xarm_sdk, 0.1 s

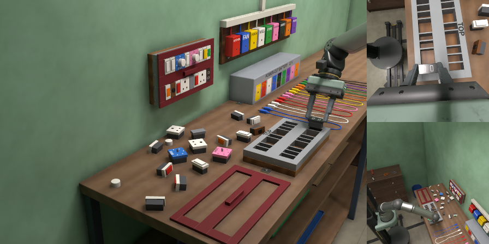R 529 -252 83, 1 50 -86, 100 -1 0, 44. Base. Camera 199 909 546, 55 -74 -39, -81 -59 -1
arm.set_servo_cartesian([529.2, -251.6, 82.8, 179.9, -30.3, 89.3])
arm.set_gripper_position(343)
base.move(0.0, 0.0, 0.0)

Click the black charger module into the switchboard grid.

arm.set_servo_cartesian([529.8, -252.3, 79.8, 179.6, -29.9, 90.0])
arm.set_gripper_position(267)
base.move(0.0, -0.3, 0.0)
